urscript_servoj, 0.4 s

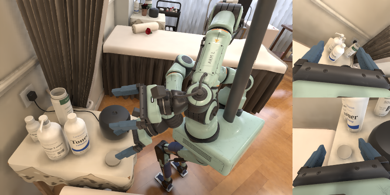R joints -52 86 59 86 47 -69 86, 43 487 112, 40 72 -56, 87 -49 0, 94. L joints 97 -38 -16 145 -86 -64 -98, 26 504 320, 66 70 -29, 75 -56 35, 94. Torso joints 247. Camera -259 677 648, 54 -54 -65, -65 -75 9
servoj([-0.9019, 1.4980, 1.0355, 1.5061, 0.8245, -1.1957, 1.5058]) # right
rq_move(0) # right
servoj([1.6950, -0.6635, -0.2832, 2.5348, -1.5085, -1.1175, -1.7115]) # left
rq_move(0) # left
set_torso([0.247])

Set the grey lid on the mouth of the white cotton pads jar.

servoj([-0.9300, 1.5491, 1.0030, 1.4582, 0.8075, -1.2333, 1.5628]) # right
